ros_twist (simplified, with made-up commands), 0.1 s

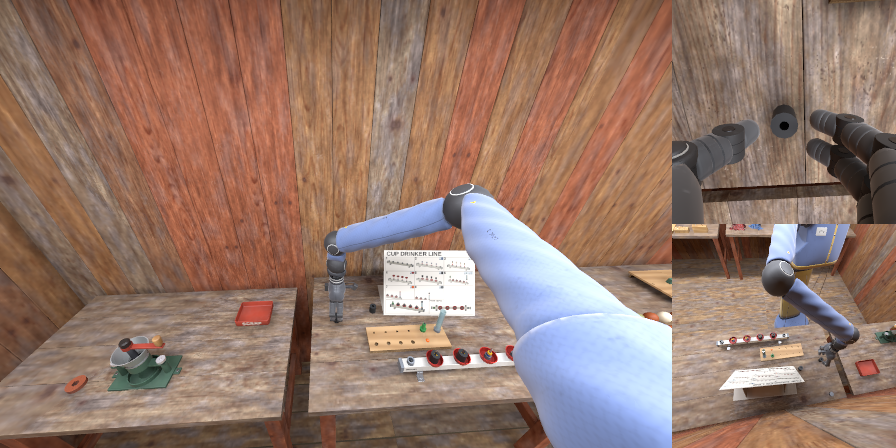R 797 -182 68, -1 -1 -100, -96 29 1, 46, tips 0 -35 177, 15 33 178, -15 33 178. Base. Camera 148 -26 888, 84 -20 -50, -23 -97 0

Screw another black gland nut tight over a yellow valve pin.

twist: {linear: {x: -0.001, y: -0.003, z: 0.000}, angular: {x: 0.00, y: 0.00, z: 0.00}}
gripper: {position: 0.046}
thumb: {thumb_x: 0.000, thumb_y: 0.000, thumb_z: 0.000}
index: {index_x: 0.000, index_y: 0.000, index_z: 0.000}
middle: {middle_x: 0.000, middle_y: 0.000, middle_z: 0.000}
cmd_vel: {linear: {x: 0.000, y: 0.000}, angular: {z: 0.00}}
